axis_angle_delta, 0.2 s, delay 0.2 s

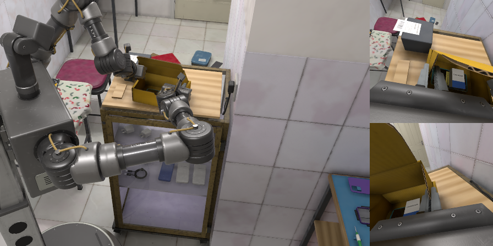R 630 41 1090, 70 66 -27, 68 -73 -2, 2. L 490 172 1108, 53 53 -66, 72 -69 2, 14. Base. Camera -20 -1013 1970, 40 63 -66, 86 -50 5

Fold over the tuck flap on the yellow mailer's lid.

right position: 0.1 0.1 -0.2; rotation: -0.56 0.60 0.58 0.6; gripper: 0.0
left position: -1.6 -1.1 2.0; rotation: -0.06 0.08 -0.99 0.5
base: 0.0 0.0 0.0
